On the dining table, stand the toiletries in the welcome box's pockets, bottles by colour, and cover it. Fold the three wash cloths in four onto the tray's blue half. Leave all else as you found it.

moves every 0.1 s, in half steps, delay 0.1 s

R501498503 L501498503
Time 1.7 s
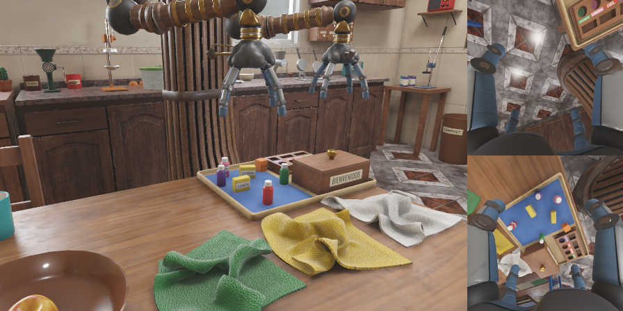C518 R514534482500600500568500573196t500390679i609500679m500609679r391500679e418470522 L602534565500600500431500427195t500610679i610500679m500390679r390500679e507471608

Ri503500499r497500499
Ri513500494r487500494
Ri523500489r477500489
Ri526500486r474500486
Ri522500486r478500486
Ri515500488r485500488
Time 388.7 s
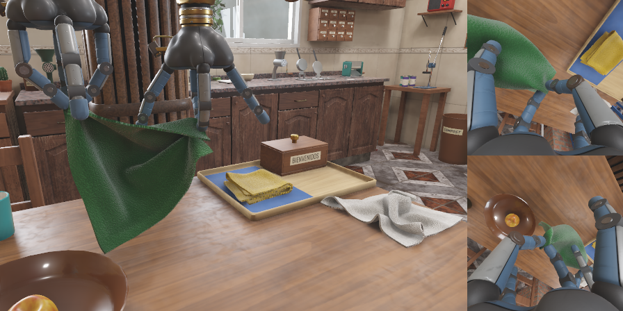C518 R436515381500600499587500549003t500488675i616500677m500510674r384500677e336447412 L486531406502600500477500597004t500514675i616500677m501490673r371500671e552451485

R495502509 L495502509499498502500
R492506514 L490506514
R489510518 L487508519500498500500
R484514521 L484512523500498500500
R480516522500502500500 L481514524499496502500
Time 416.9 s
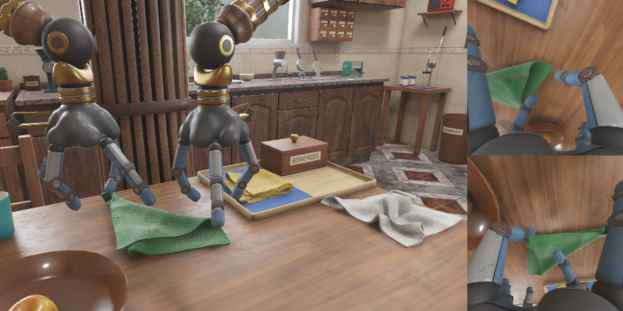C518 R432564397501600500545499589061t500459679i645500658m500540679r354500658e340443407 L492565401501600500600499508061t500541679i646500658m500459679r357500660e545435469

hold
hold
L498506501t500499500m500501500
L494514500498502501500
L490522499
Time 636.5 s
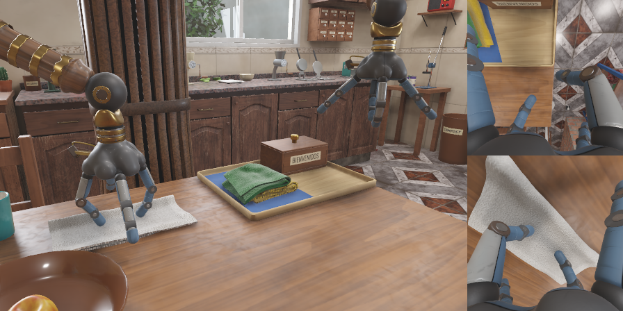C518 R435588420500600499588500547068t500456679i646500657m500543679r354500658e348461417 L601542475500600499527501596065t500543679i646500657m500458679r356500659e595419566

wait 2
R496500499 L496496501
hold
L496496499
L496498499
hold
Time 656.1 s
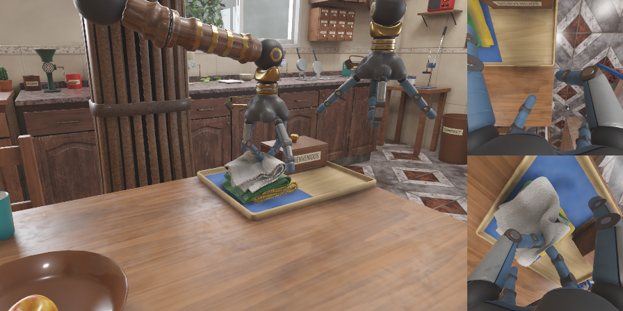C518 R525570474500600500587500549011t500483675i615500677m500513674r385500677e432470436 L600542474500600499527501596065t500543679i646500657m500458679r356500659e595419566

hold
R498498501
hold
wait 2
R496496501e509492498
R494492498
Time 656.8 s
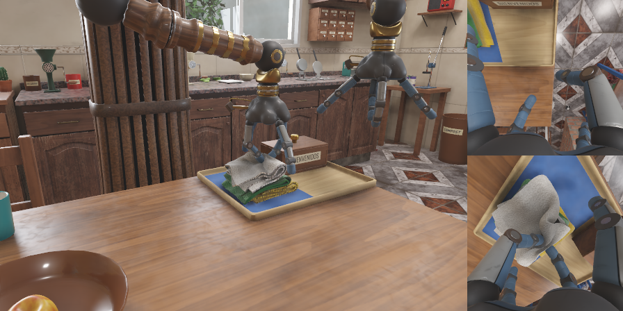C518 R525570474500600500587500549011t500483675i615500677m500513674r385500677e432470436 L600542474500600499527501596065t500543679i646500657m500458679r356500659e595419566

R491486496
R486482496
R485476494499500502500
R484474492
R482474491
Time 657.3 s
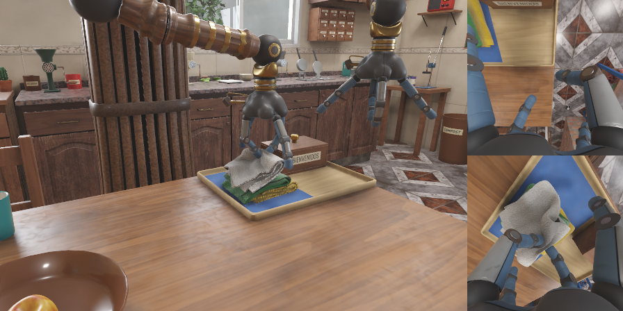C518 R522565472500600500587500549011t500483675i615500677m500513674r385500677e429469432 L600542474500600499527501596065t500543679i646500657m500458679r356500659e595419566

R479476492
R477478492
R478478490
R476478488
R476480488
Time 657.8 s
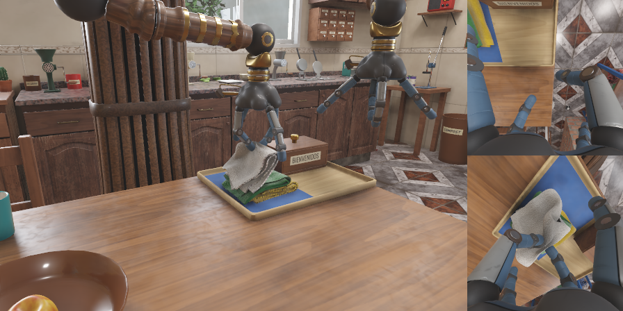C518 R517559470500600500587500549011t500483675i615500677m500513674r385500677e423468428 L600542474500600499527501596065t500543679i646500657m500458679r356500659e595419566

R476482488
R476484488e486492482
R475486485
R475486483
R475486483
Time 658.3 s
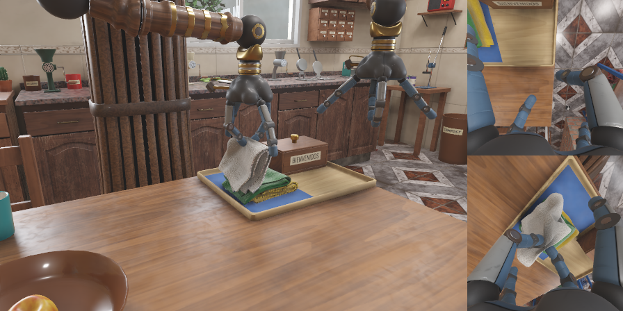C518 R512555466500600500587500549011t500483675i615500677m500513674r385500677e418468424 L600542474500600499527501596065t500543679i646500657m500458679r356500659e595419566

R474488483
R474492483
R476494481
R476496479
R477496477
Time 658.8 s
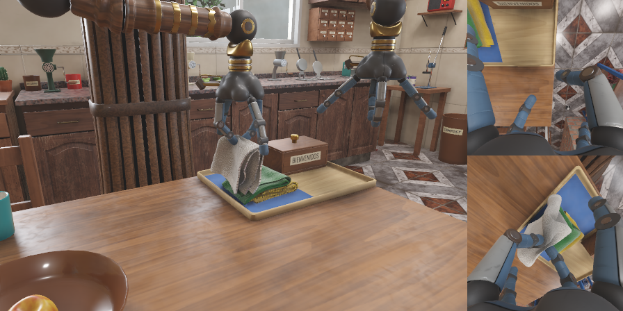C518 R505553461500600500587500549011t500483675i615500677m500513674r385500677e411467420 L600542474500600499527501596065t500543679i646500657m500458679r356500659e595419566

R482498475
R488500474
R493500478
R499500481
R502500484
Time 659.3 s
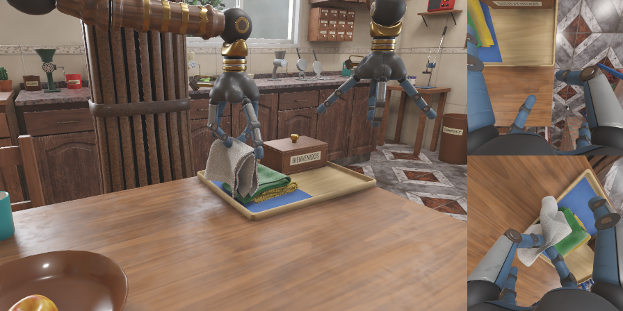C518 R502553454500600500587500549011t500483675i615500677m500513674r385500677e406466418 L600542474500600499527501596065t500543679i646500657m500458679r356500659e595419566

R503500490
hold
R498498499
hold
hold
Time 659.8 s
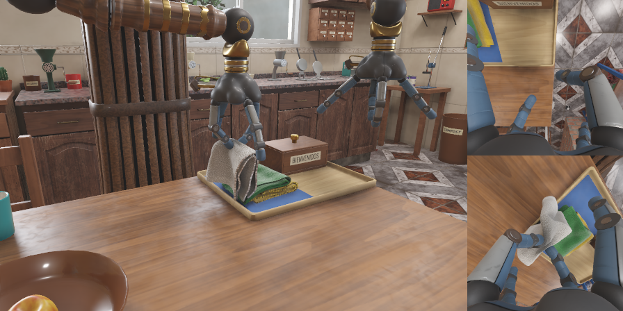C518 R503554452499600500587500549011t500483675i615500677m500513674r385500677e406466417 L600542474500600499527501596065t500543679i646500657m500458679r356500659e595419566

hold
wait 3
R500498500
R502498501e511494497
R506500502e515494498
R510500503499500498500
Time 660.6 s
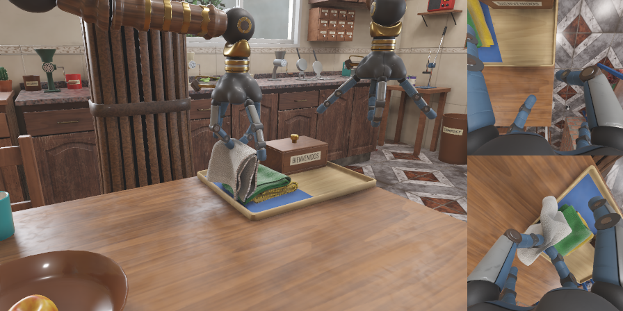C518 R504554452499600500587500549011t500483675i615500677m500513674r385500677e407465417 L600542474500600499527501596065t500543679i646500657m500458679r356500659e595419566

R514498504
R515498504
R517500507
R516502508
R514502508
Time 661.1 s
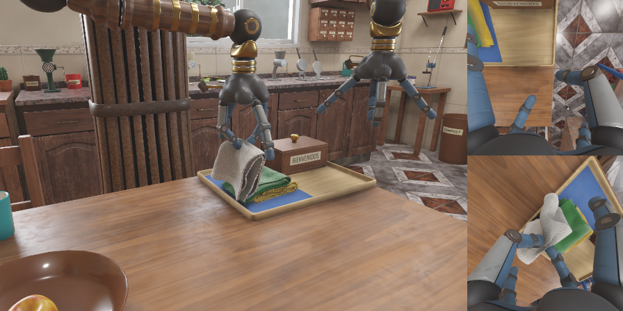C518 R509554453500600500587500549011t500483675i615500677m500513674r385500677e411465418 L600542474500600499527501596065t500543679i646500657m500458679r356500659e595419566

R514502510
R512502509
R511500507
R507500506
R503500503
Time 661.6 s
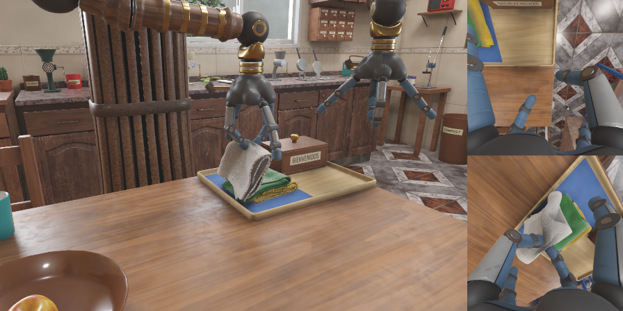C518 R513555455500600500587500549011t500483675i615500677m500513674r385500677e416465420 L600542474500600499527501596065t500543679i646500657m500458679r356500659e595419566

hold
hold
R498498501
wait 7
R497498503
R496498507
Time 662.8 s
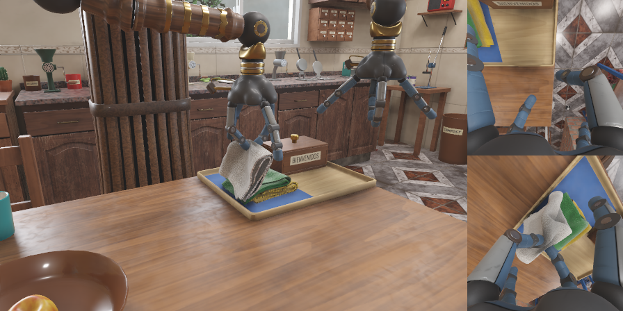C518 R514555455500600500587500549011t500483675i615500677m500513674r385500677e416465421 L600542474500600499527501596065t500543679i646500657m500458679r356500659e595419566

R495498513
R493498517
R492498521
R492498523
R492498523
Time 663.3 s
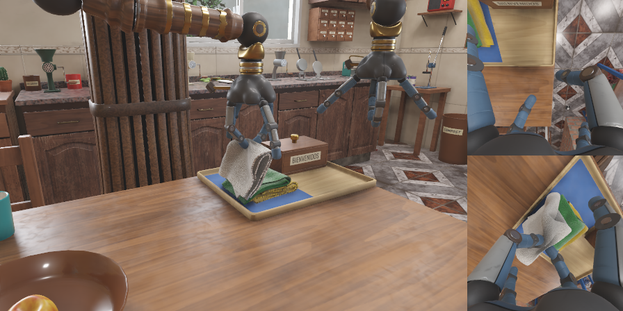C518 R513555459500600500587500549011t500483675i615500677m500513674r385500677e416466422 L600542474500600499527501596065t500543679i646500657m500458679r356500659e595419566

R496500524e513498505
R502504523502500501500
R507506520
R510508517
R510508515
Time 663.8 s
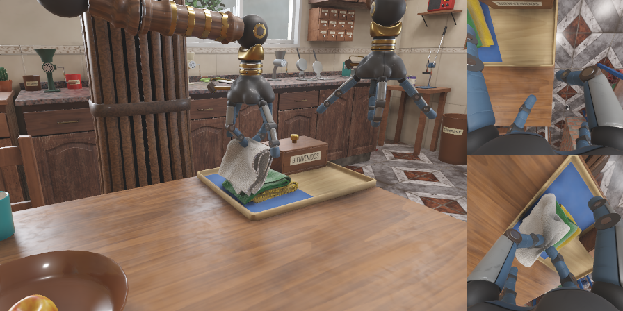C518 R513556465500600500587500549011t500483675i615500677m500513674r385500677e419467424 L600542474500600499527501596065t500543679i646500657m500458679r356500659e595419566

R510510515
R512510518
R512510516
R512512511
R512514509
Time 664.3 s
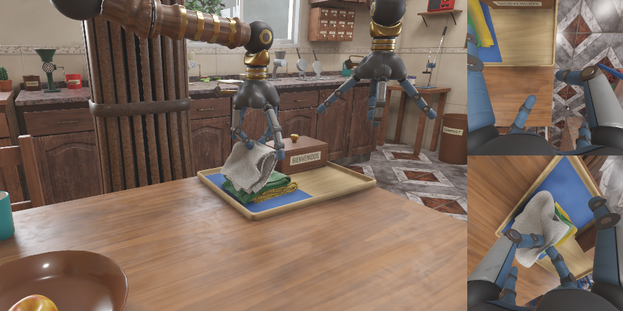C518 R517559469500600500587500549011t500483675i615500677m500513674r385500677e424468428 L600542474500600499527501596065t500543679i646500657m500458679r356500659e595419566

R512514509
R512514511
R512514509
R512514509
R511516507
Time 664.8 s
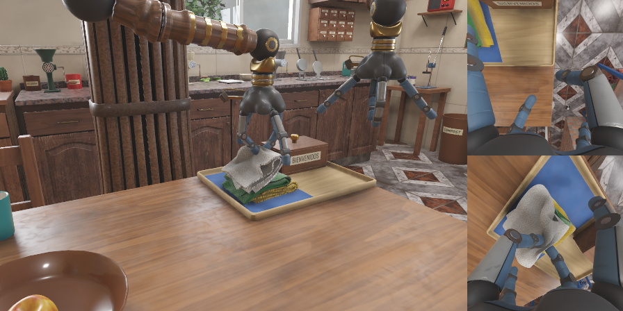C518 R522564472500600500587500549011t500483675i615500677m500513674r385500677e428469431 L600542474500600499527501596065t500543679i646500657m500458679r356500659e595419566

R508518508
R508516508
R509514506
R507512504
R503508503
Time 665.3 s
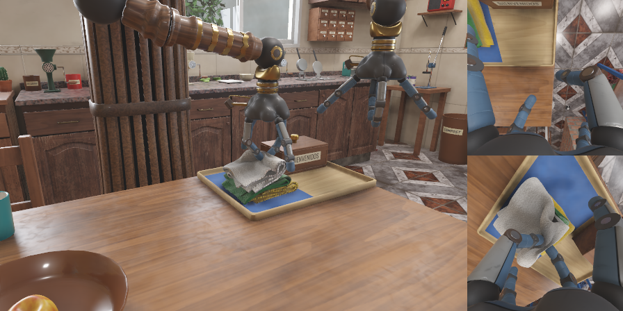C518 R525569474500600500587500549011t500483675i615500677m500513674r385500677e432469435 L600542474500600499527501596065t500543679i646500657m500458679r356500659e595419566

R501504504
hold
hold
hold
hold
R496494499
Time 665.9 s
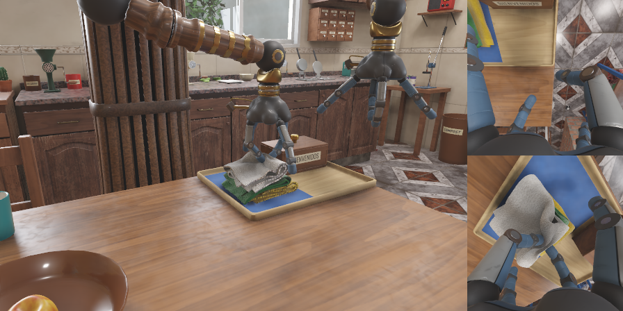C518 R526570474500600500587500549011t500483675i615500677m500513674r385500677e433470436 L600542474500600499527501596065t500543679i646500657m500458679r356500659e595419566

R492490498
R489486495e501492490
R487480495
R484474492498500499500
R480474491
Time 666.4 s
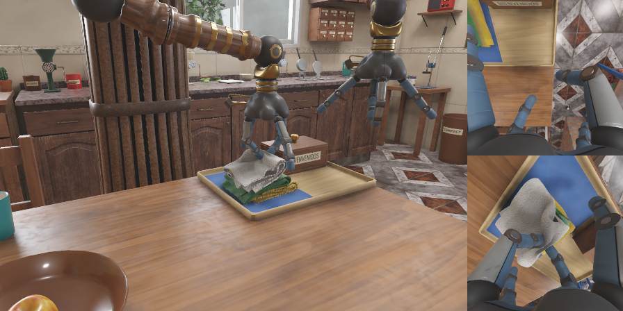C518 R524567473500600500587500549011t500483675i615500677m500513674r385500677e431469434 L600542474500600499527501596065t500543679i646500657m500458679r356500659e595419566

R478474490
R478474490
R475476491
R475478491
R474478489
